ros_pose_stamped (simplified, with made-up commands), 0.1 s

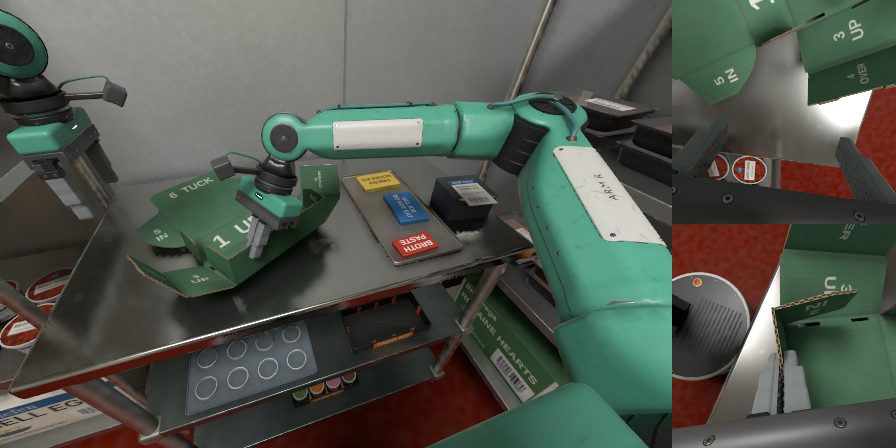R 509 10 116, -19 44 -88, 85 52 7, 3. L 621 237 216, -1 -1 -100, -100 3 1, 100. Base. Head -18 40. Camera 136 -26 468, 73 -24 -65, -31 -95 0
right_pose: {position: {x: 0.5092, y: 0.0095, z: 0.1165}, orientation: {x: -0.467, y: -0.849, z: -0.150, w: 0.197}}
right_gripper: {position: 0.0026}
left_pose: {position: {x: 0.6209, y: 0.2369, z: 0.2162}, orientation: {x: 0.697, y: -0.717, z: 0.001, w: 0.005}}
left_gripper: {position: 0.1002}
base: {forward: 0.0000, left: 0.0000, turn_left: 0.000}
head: {pan: -0.313, tilt: 0.698}

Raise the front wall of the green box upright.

right_pose: {position: {x: 0.4986, y: 0.0330, z: 0.1015}, orientation: {x: -0.534, y: -0.808, z: -0.157, w: 0.195}}
right_gripper: {position: 0.0004}
left_pose: {position: {x: 0.6213, y: 0.2369, z: 0.2162}, orientation: {x: 0.697, y: -0.717, z: 0.001, w: 0.005}}
base: {forward: 0.0000, left: -0.0002, turn_left: 0.000}
